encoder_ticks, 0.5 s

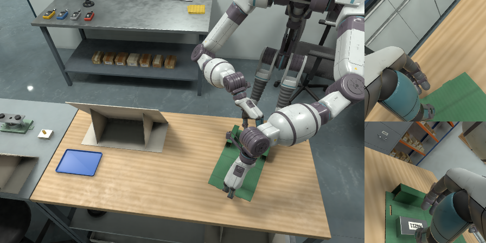R joints 32 31 -36 117 -135 58 160, 598 -3 76, 29 15 -94, 43 86 27, 38, tips 21 29 153, 30 88 154, 6 87 154. L joints 80 14 -75 56 52 -66 42, 889 11 57, -21 -1 -98, -98 4 21, 31, tips 21 -33 153, 30 -84 154, 6 -84 154. Torso joints 546. Base. Camera 1416 73 1042, -57 -32 -76, -46 89 -3
2417,2398,1641,3376,514,2704,3870,38,21,29,153,30,88,154,6,87,154,2962,2209,1199,2687,2636,1293,2521,31,21,-33,153,30,-84,154,6,-84,154,546,0,0,2048

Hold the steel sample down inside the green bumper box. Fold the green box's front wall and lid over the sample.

2404,2389,1649,3380,491,2704,3873,38,21,29,153,30,88,154,6,87,154,2969,2170,1196,2622,2632,1292,2522,31,21,-32,154,30,-84,155,6,-84,154,546,0,0,2048
